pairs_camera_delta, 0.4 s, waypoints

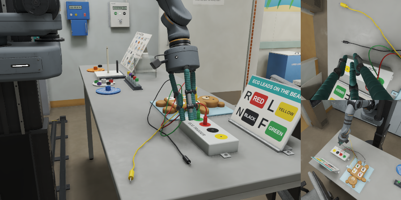R 113 46 783, 12 99 -6, -91 13 40, 24. Base. Camera 1232, 0 -95 -30

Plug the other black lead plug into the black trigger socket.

position x=-27 y=+50 z=-1 rotation rx=-28.3 ry=-5.0 rz=-4.3 | base forward=+0 left=+0 turn_left=+0.0
